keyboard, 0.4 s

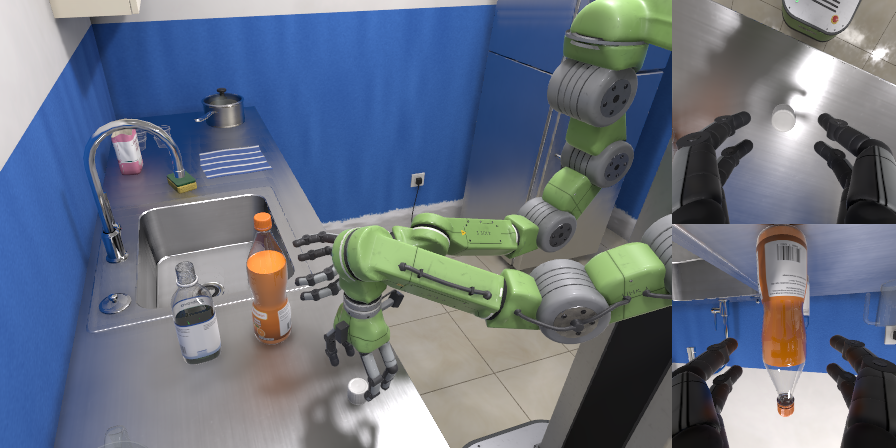R -62 560 723, -97 22 -11, 11 0 -99, 103, tips 18 -60 146, 18 60 147, -18 60 147, -18 -60 147. L 42 655 554, 0 100 0, 62 0 -79, 75, tips 18 45 147, 18 -45 147, -18 -45 147, -18 45 147. Camera 1634, 0 54 84, 100 0 0

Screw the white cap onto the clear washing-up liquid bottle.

R> a18 f3 s2 x11 thumb 0 9 -1 index 0 -4 0 middle 0 -4 0 ring 0 4 0 L> x13 thumb 0 -8 0 index 0 9 0 middle 0 9 0 ring 0 -9 0
